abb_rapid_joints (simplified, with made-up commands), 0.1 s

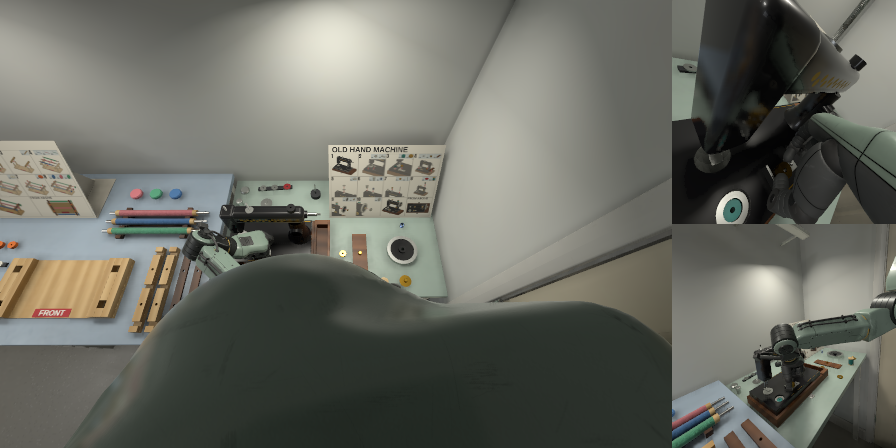R joints -28 14 74 -35 -101 108, 532 104 69, 0 0 -100, 13 -99 0, 12, tips 24 34 128, 24 76 131, 8 54 76, -13 52 68. Torso joints 821. Base. Camera 91 -22 981, 43 -17 -89, -36 -93 0
MoveAbsJ [-28.0,13.7,74.3,-34.7,-100.5,107.7], v10, fine, tool0;
g_MoveTo 11.8;
Set_thumb [23.7,34.2,128.5];
Set_index [23.6,76.1,131.2];
Set_middle [8.3,54.1,75.6];
Set_ring [-13.5,52.1,67.7];
Set_torso [820.7];
Set_base [0.0,0.0,0.0];

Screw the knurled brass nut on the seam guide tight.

MoveAbsJ [-28.2,6.7,83.5,-37.0,-89.6,88.9], v400, fine, tool0;
g_MoveTo 15.2;
Set_thumb [23.7,32.8,128.6];
Set_index [22.6,79.9,131.2];
Set_middle [8.3,53.2,78.5];
Set_ring [-13.5,51.1,70.5];
